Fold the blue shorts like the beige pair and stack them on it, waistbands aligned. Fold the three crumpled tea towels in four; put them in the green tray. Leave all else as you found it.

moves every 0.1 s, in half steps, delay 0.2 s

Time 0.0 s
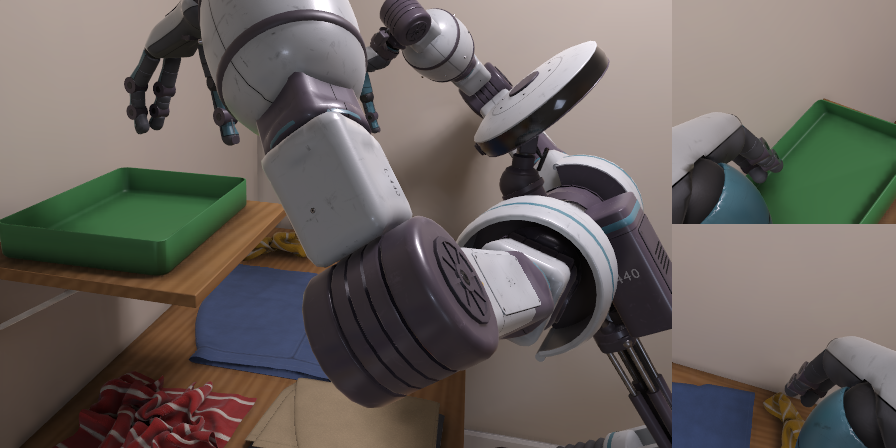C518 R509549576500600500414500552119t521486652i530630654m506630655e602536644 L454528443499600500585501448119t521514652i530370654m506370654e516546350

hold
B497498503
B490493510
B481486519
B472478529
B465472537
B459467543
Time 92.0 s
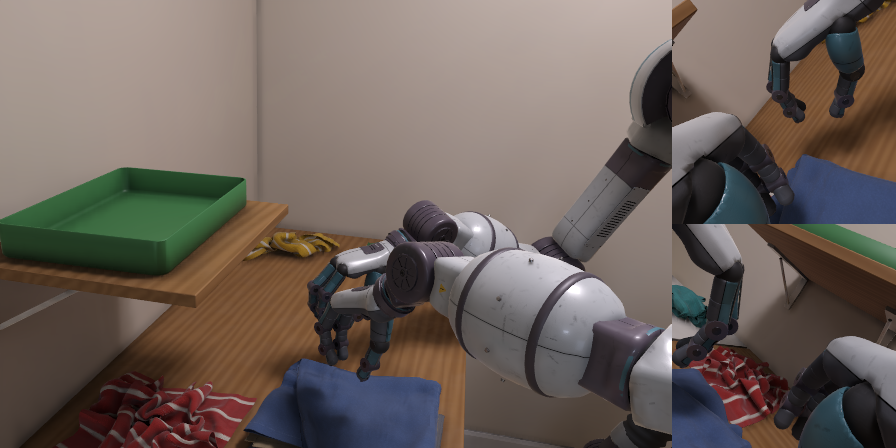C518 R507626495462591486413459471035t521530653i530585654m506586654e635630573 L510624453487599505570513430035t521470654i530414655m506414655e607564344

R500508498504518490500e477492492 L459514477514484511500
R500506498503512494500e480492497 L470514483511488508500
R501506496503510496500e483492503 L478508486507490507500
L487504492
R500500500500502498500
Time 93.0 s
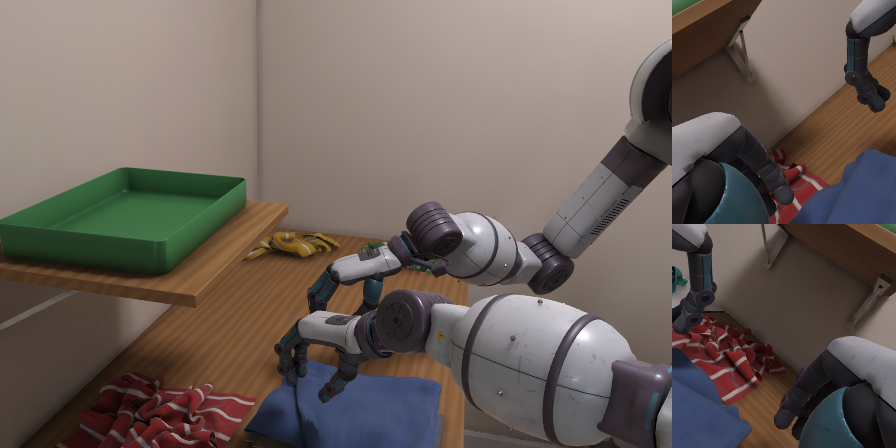C518 R507629494469595496406469489035t521530653i530585654m506586654e628627571 L496628445474595516580531448035t521470654i530414655m506414655e612569343

B500509500
B500516500
B500522500
B500528500
B500532500
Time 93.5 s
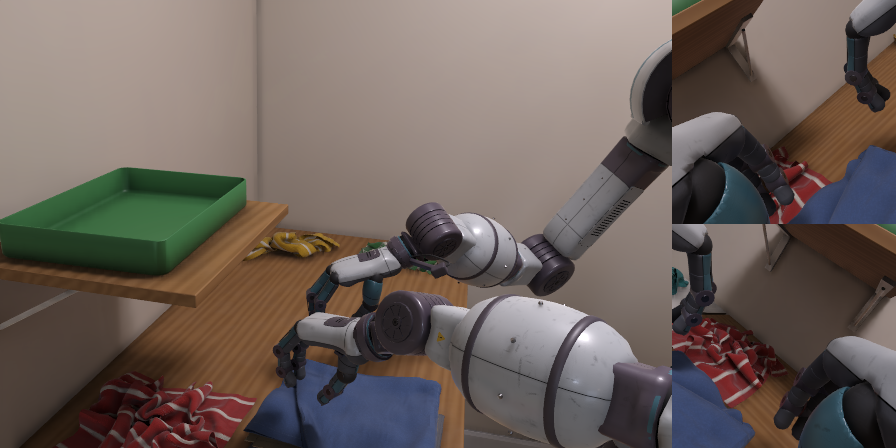C518 R507629492469595496406469489035t521530653i530585654m506586654e628627568 L496628443474595516580531448035t521470654i530414655m506414655e611569340

B500534500
B500534500
B500533500
B500530500
B500525500
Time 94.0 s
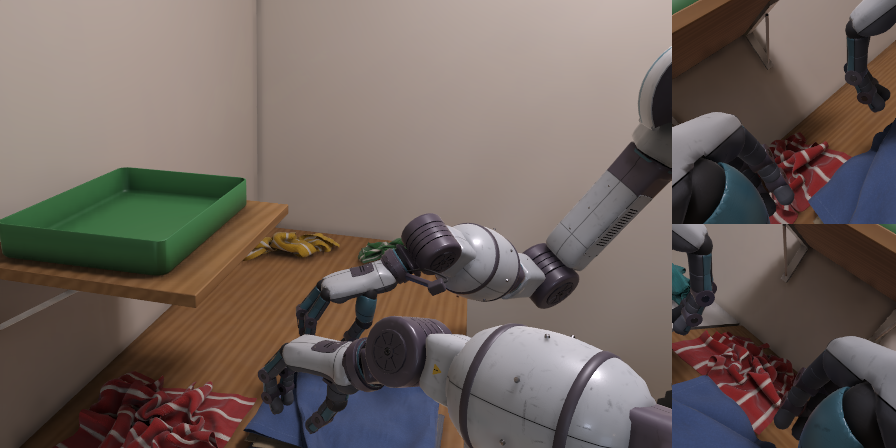C518 R503629477469595496406469489035t521530653i530585654m506586654e624627552 L492629427474595516580531448035t521470654i530414655m506414655e607569324

B500519500
R501500504 B500513500
hold
hold
hold
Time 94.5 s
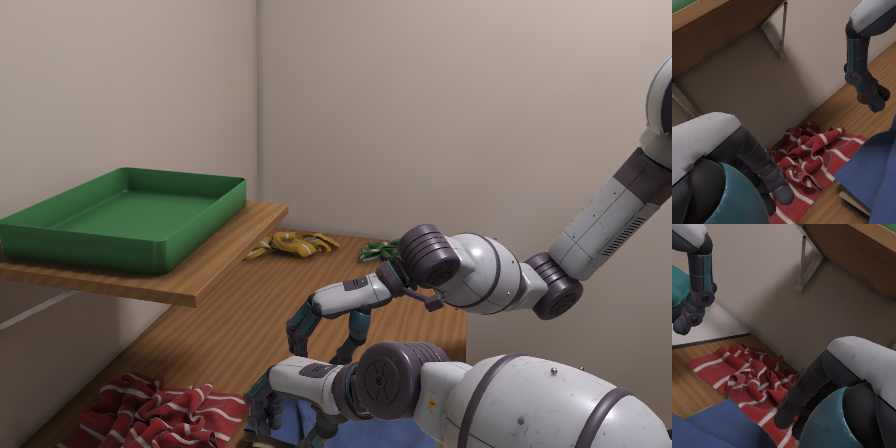C518 R500629463470595496406469489035t521530653i530585654m506586654e621627540 L489629414474595517580531448035t521470654i530414655m506414655e605569312

R493500505e490492511 L491500505 B500500500
R481500503e480484521 L481502503
R468502507500500502500e469476529 L469504503502500502500
R462502512e472478524 L463504506
R457506517500500502500e476484512 L454506510502500502500
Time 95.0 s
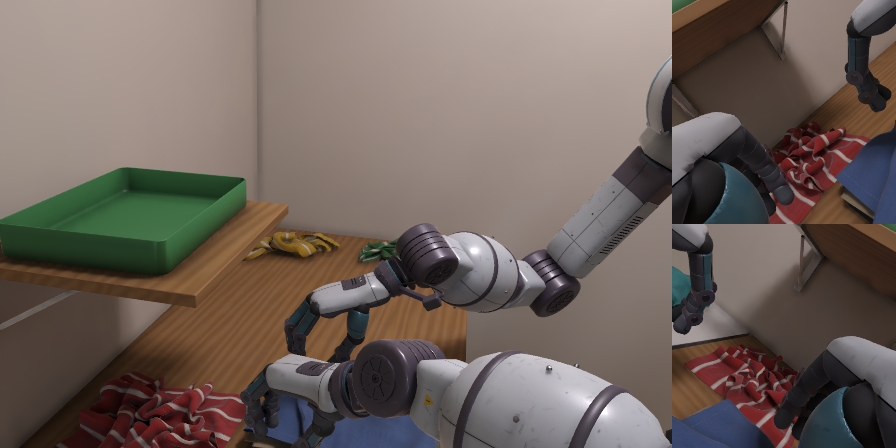C518 R499629463469595496406469489035t521530653i530585654m506586654e619626542 L487628414474595516580531448035t521470654i530414655m506414655e604570313

R451504516499500504500 L447506513502500502500
R449512516499500504500 L445512513502500502500
R447510515499500504500 L443510511501500504500
R449514516499500504500 L448514509501500504500
R453516516499500504500 L452516510503500505500
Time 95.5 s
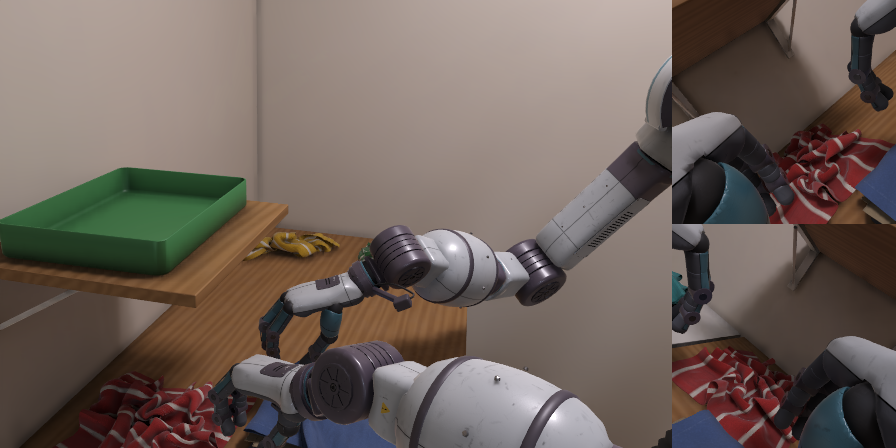C518 R486630467467594496406467489035t521530653i530585654m506586654e612621544 L475630417473594518579533448035t521470654i530414655m506414655e596575319

R457516515499500506500 L456518509
R460514511e486490502 L458518507501498504500
R464516510 L462520508500498502500
R464518510500500498500 L464522508498500498500
R464522510501500492500 L464524508497500493500
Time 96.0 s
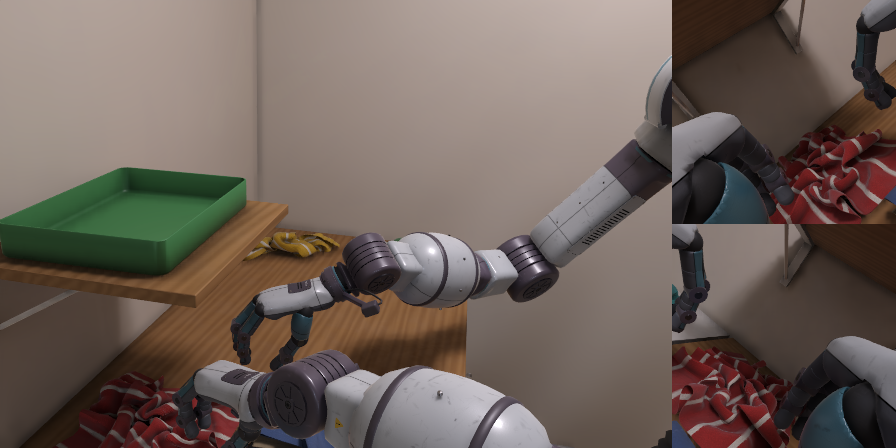C518 R474634470464593496407464489035t521530653i530585654m506586654e608619544 L462635419470593520578536449035t521470654i530414655m506414655e589581327

R466524508502500490500 L464528506493500493500
R470530509500500488500 L470534507491500490500
R474530508500500488500 L475532506491500490500
R481528505502500486500 L479528505492500488500
R488526502503500484500 L485526504492500487500
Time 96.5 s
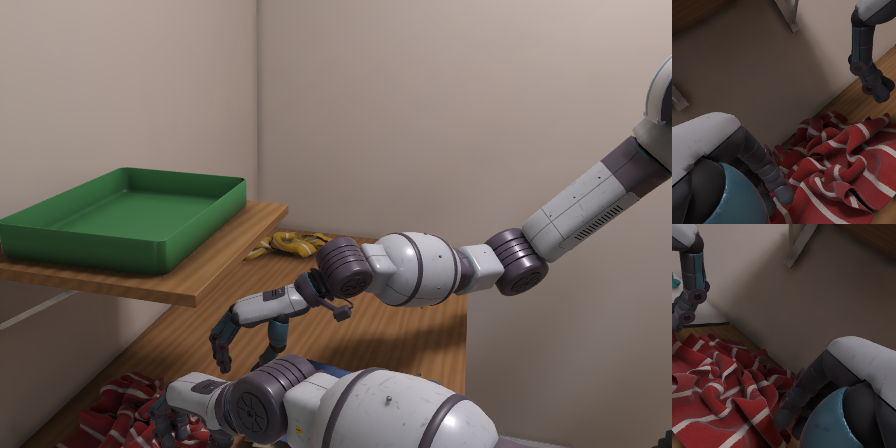C518 R465641473471596496405471489035t521530653i530585654m506586654e601614541 L453642421475596516580529448035t521470654i530414655m506414655e581583336

R492526501501500482500 L489524504490500486500
R494524501501500482500 L491522503490500486500
R494518499502500486500 L493516503490500488500
R498516500502500488500 L498512502492500488500
R498510500502500490500e484484497 L498508500493498491500
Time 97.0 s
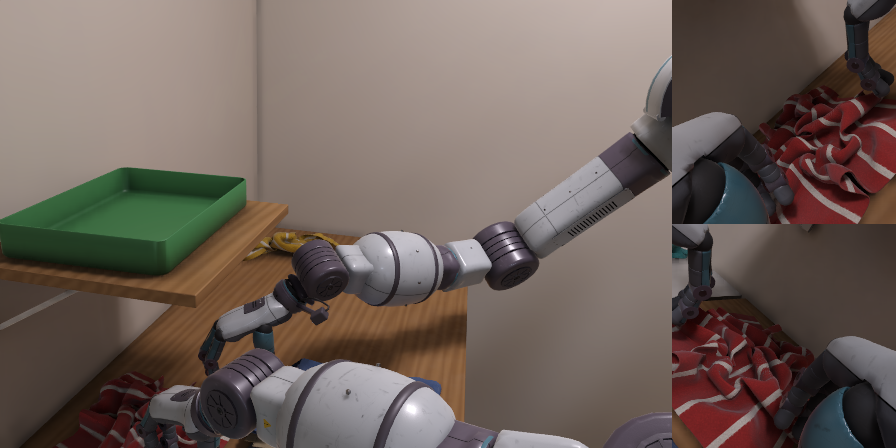C518 R462648474484599498402483488035t521530653i530585654m506586654e594609537 L450649421486599509582517446035t521470654i530414655m506414655e573583343

R500508500501500492500 L498504500
R500504500 L500504502498500498500
hold
hold
hold
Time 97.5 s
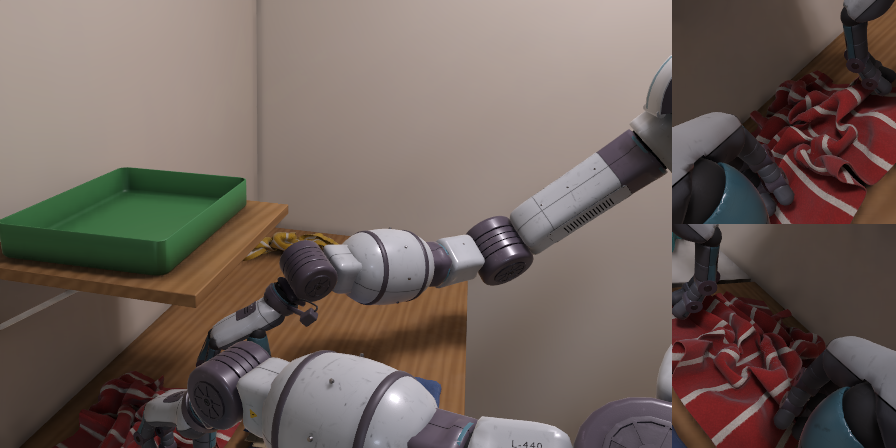C518 R462652474493600499401493488035t521530653i530585654m506586654e590606536 L450652422494600504584507446035t521470654i530414655m506414655e570583347

L500502498
R498508500500500498500 L500508498498500498500
R496514499 L500514500
R496518499501500496500 L498518502496500497500
R498520500501500496500 L498520500497500495500
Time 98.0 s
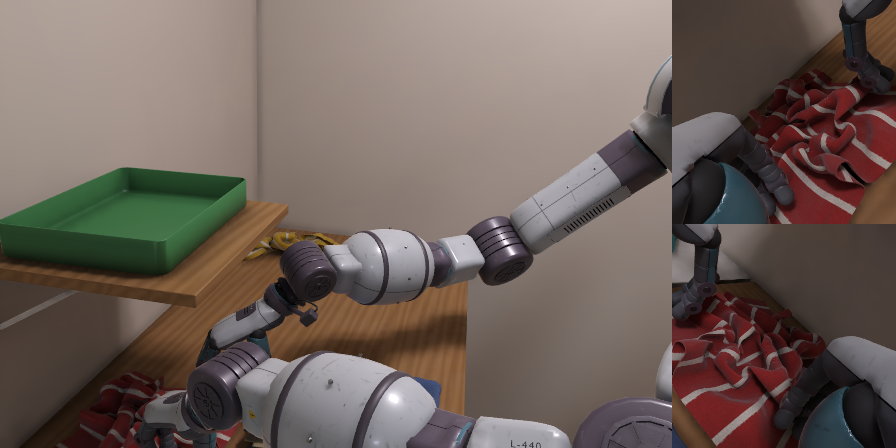C518 R462652474494600499401494488035t521530653i530585654m506586654e590606536 L450652421495600504584506446035t521470654i530414655m506414655e570583347

R498516500501500496500 L498516498497500495500
R498516500501500496500 L500516498
R498514500
L500512500
L498510500t500502500
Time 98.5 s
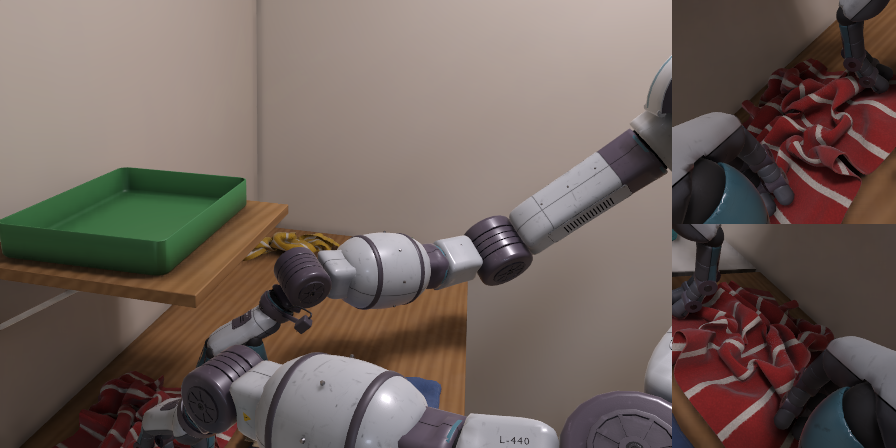C518 R461656474497600500401497488035t521530653i530585654m506586654e589605533 L450656421498600501584502446034t522469653i530414655m506414655e568584350

R498510502t501499500 L498510500500500500500
R498510502500500500500 L498508500t500503500
R498508502
Rm499500500
Lt500503501
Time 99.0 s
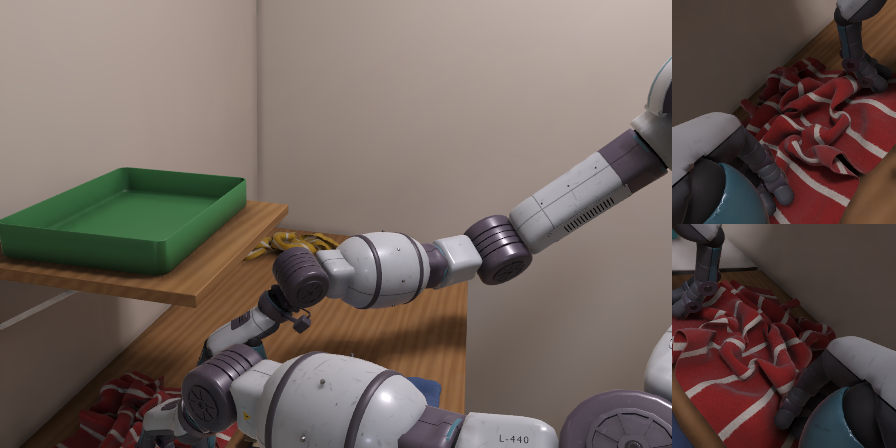C518 R461656474498600500401498488035t521531653i530585654m506586654e588605533 L450656421499600501584502446034t521468653i530414655m506414655e568584350

Rt501500501
Lt501503501
Rm500499500 Lt500501501i500502500m500502500
Rt500504500i500496500m500495500 Lt500497501i500505500m500505500
Rt500506500 Lt500496500m500505500
R498508500m500495500 L498508500t500495500i500505500m500505500
Rt501507499i500496500m501495500 Lt500495500i500505500m500505500
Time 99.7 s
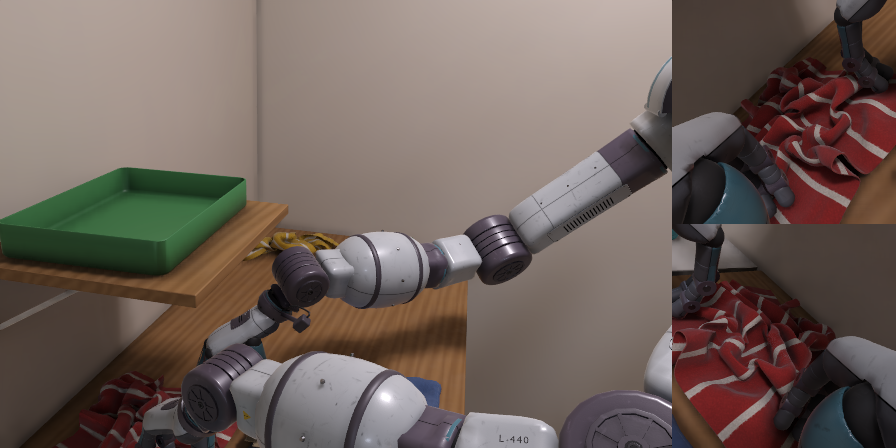C518 R461656474498600500401498488032t521531654i529583654m505583654e588605533 L450656421498600501584502446030t521468654i529418655m506418655e568584350

Rt501507499m500495500 Lt500495500i500505500m500505500
Ri500496500m500495500 Lt500495500i500505500m500506500
Rt500505500i500496500m500495500 Lt500494500i500505500m500506500
R498510502t500505500i500496500m500495500 Lt500494500i500505500m500506500
Rt500505500i500496500m500495500 Lt500494500i500506500m500506500
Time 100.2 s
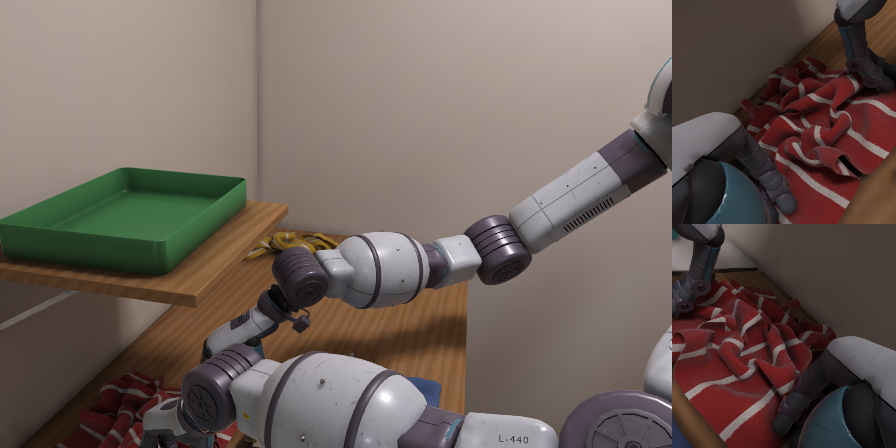C518 R461656473498600500401498488020t521537653i529578654m506575654e588605533 L450656421498600501584502446017t521463654i529425655m506426655e568584350

Rt500507499i500496500m500495500 L498508500t500493500i500506500m500506500
R498510500t500507499i500496500m500495500 Lt500493500i500506500m500506500
Rt500507499i500496500m500495500 Lt501493499i500506499m500506499
Rt500506500i500496500m500495500 Lt501493499i500506499m500506499
Rt500505500i500495500m500495500 Lt500493499i500505499
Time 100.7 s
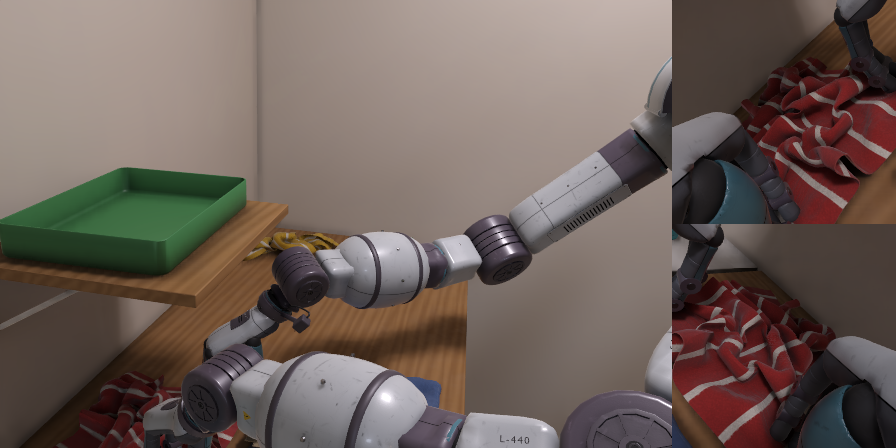C518 R461656473498600500401498488007t521542653i529572654m506567654e588605533 L450656421498600501584502446000t521454654i529434655m506435655e568584350

Rt500506500i500495500m500495500
R500510502t500507499i500495500 Lt500493500
Rt500508499i500495500 L498510502t501491497i500506498m500503499
Rt500508499i500495499 Lt502478491i499515494m501507496
Rt501510497i500494498m501497498 L500510500t504467484i499523489m501511494
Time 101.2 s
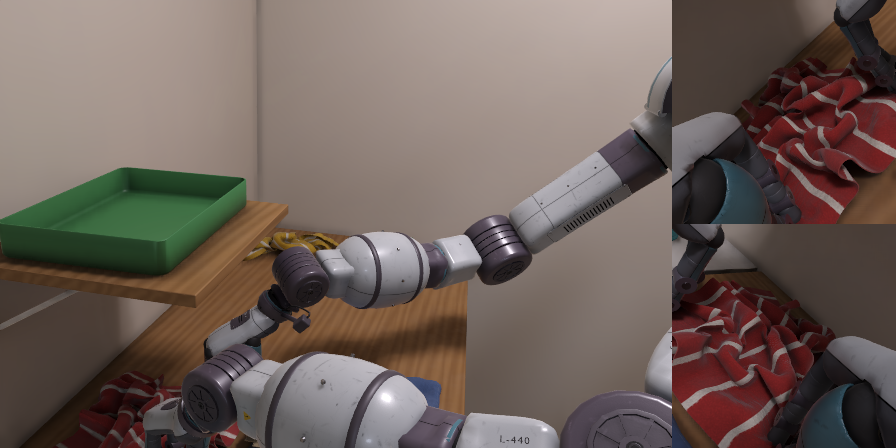C518 R461655473497600500401497488000t521546654i529565655m505561655e588605533 L450656421498600501584502446000t521450655i530436655m506439655e568584350

Rt502523491i500486494m501493496 L500508500t505465484i498525489m501511494
Rt504534485i499481491m501488494 Lt505465484i499524489
Rt504536484i498479490m501487494 L498508500
R500510502
L498508502
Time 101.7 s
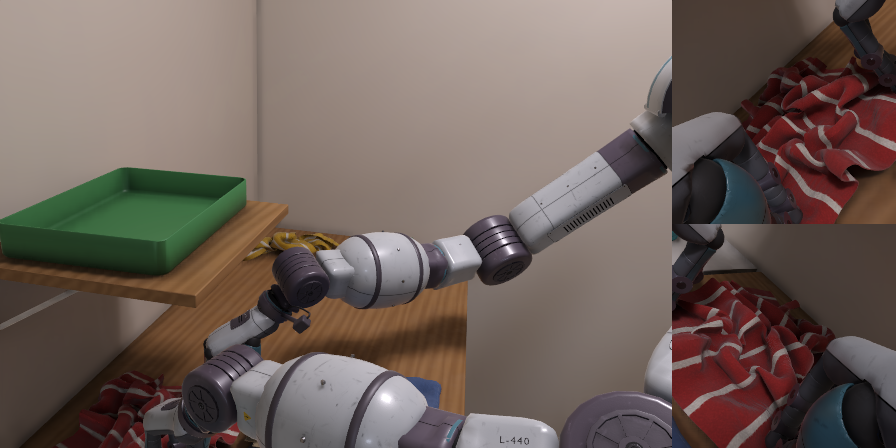C518 R461655473497600500401497488000t522550653i531561654m505560654e588605533 L450656421498600501584502446000t521448653i531438655m505441654e568584350

R498510502m502490494
L496508501
R498510500
R498510500
R498510502
R498510502 L498510502
L496510501
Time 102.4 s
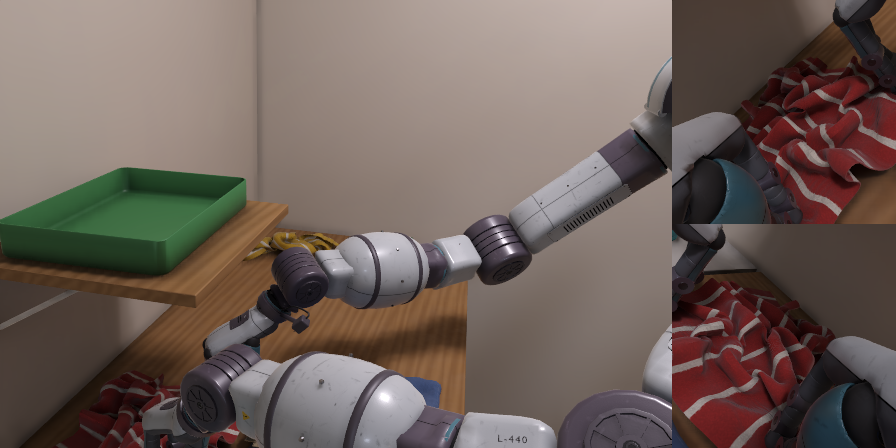C518 R460655473497600500401497488000t521551653i531562654m504558653e588605533 L449656421498600501584502446000t521448653i531438655m505441654e568584350

R496510499
L496508501
hold
R498510502 L498510502
R498510502
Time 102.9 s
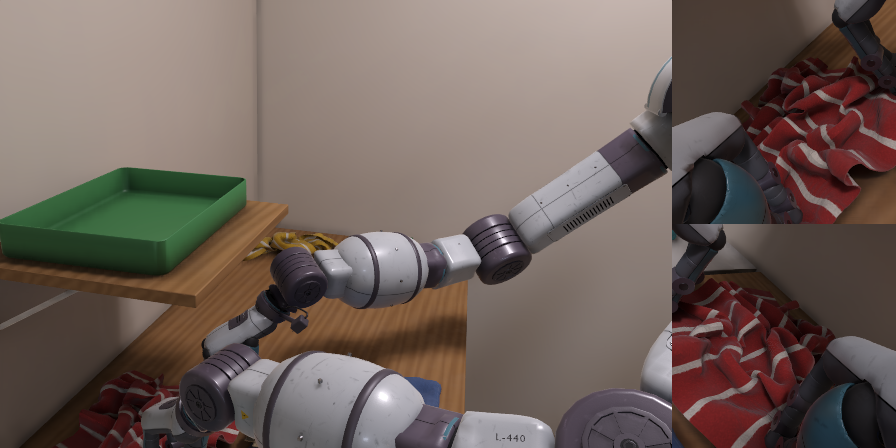C518 R460656473497600500401497488000t521551653i531562654m504558653e587604532 L449656422498600501584502446000t521448653i531438655m505442653e568584351

L498510500
R498510500
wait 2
R498506502500500502500 L498506500502500502500
R498502502499500504500 L496502501503500505500
R497498504499500508500 L496498501505500505500
R497492504498500510500 L498492502505500507500
R497488506498500512500 L498488502507500509500
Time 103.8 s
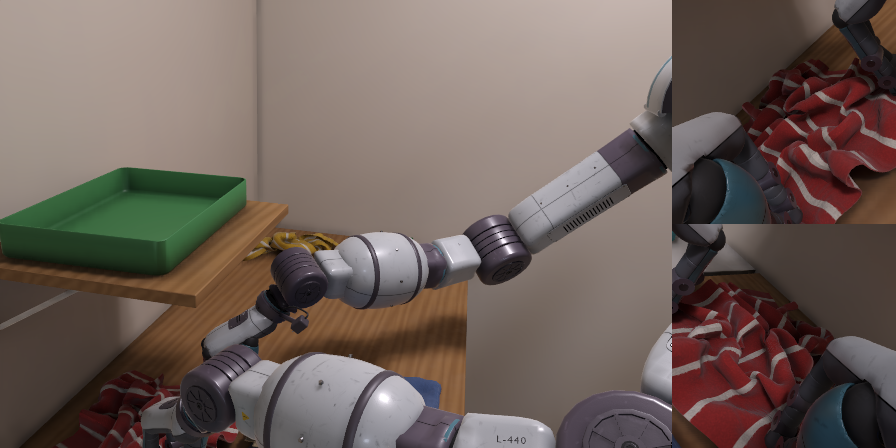C518 R460655473496600500401496488000t521552653i531562655m504558653e588605533 L449656422497600501584503446000t521448653i531438655m505442653e568584350

R497484506498500512500 L499484504506500511500
R499486508498500514500 L497484504508500512500
R497484508499500516500 L495484505510500514500
R496484511499500518500 L495484505510500514500
R496482513497500520500 L495484505511500516500
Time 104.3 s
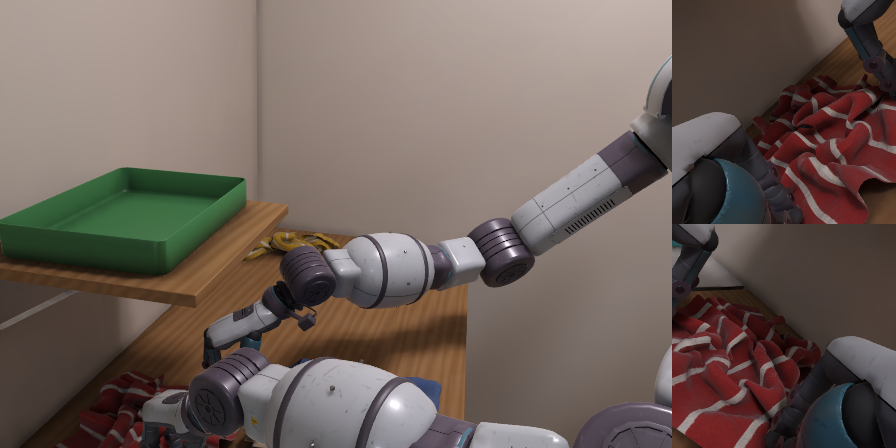C518 R458652475485599498402485488000t521552653i531562655m504558653e592607536 L447652423488599507583514446000t521447653i531437655m506445652e571585347

R495482515496500522500 L493480507513500518500
R497482516496500522500 L494480511513500518500t500502500i499499499m500491502
R496482522499502520500 L493484515511500516500
R495484530499502516500 L490482521510500514500i499500499
R497484542498502514500 L496482536508498512500t502483494i499512495m500502499
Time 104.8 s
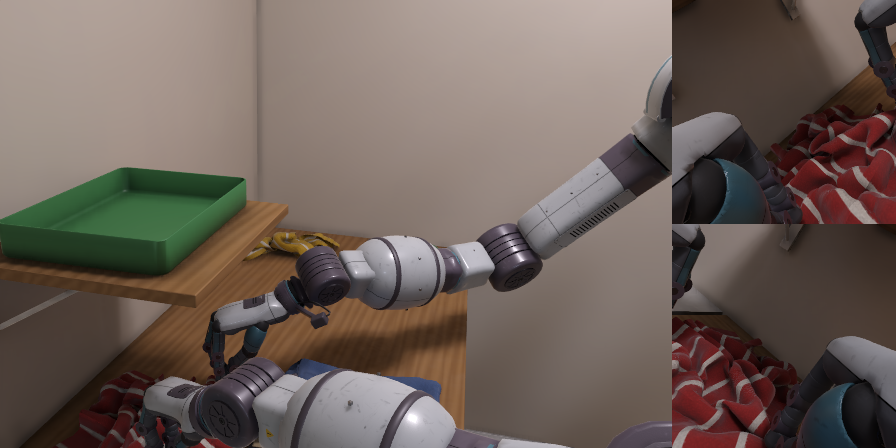C518 R456646478468595496406467488000t521552653i531562655m504558653e598612541 L445646425473595517580532448000t521447653i531436655m506443652e576587344

R500484559498502512500 L501482553506498511500t503478492i499515494m501506497
R508484572498502510500e529504554 L507482568506498511500t502487496i500509497m500503499
R513486581498502510500e532502560 L511482579506498511500t502498499i500503499m500500501
R516488588498502510500e538502561 L516486586507498509500t501501500i500501500m500499501
R516488588500502512500e541502560 L518488588507498509500i500501500
